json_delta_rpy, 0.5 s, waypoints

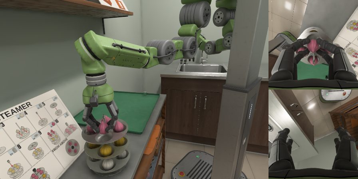R 410 -341 212, 0 0 -100, 0 100 0, 126, tips 18 -74 147, 18 74 147, -18 74 147, -18 -74 147. L 82 767 200, 0 -1 -100, 65 76 -1, 15, tips 19 15 145, 18 -16 145, -18 -18 146, -18 18 146. Base. Camera -342 1002 490, 70 -63 -33, -68 -73 -5

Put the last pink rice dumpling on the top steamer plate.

{"right": {"position": {"x": -0.2, "y": -0.4, "z": 0.0}, "index": {"index_x": 0.0, "index_y": -0.1, "index_z": 0.0}, "middle": {"middle_x": 0.0, "middle_y": -0.1, "middle_z": 0.0}, "ring": {"ring_x": 0.0, "ring_y": 0.1, "ring_z": 0.0}}, "left": {"position": {"x": 1.7, "y": 1.4, "z": -1.9}, "rotation": {"roll": 0.6, "pitch": 0.0, "yaw": 0.0}, "grip": 0.11, "thumb": {"thumb_x": -0.1, "thumb_y": -0.9, "thumb_z": 0.4}, "index": {"index_x": 0.0, "index_y": 1.2, "index_z": -0.7}, "middle": {"middle_x": 0.0, "middle_y": 4.4, "middle_z": -0.7}, "ring": {"ring_x": 0.0, "ring_y": -4.1, "ring_z": -1.1}}}
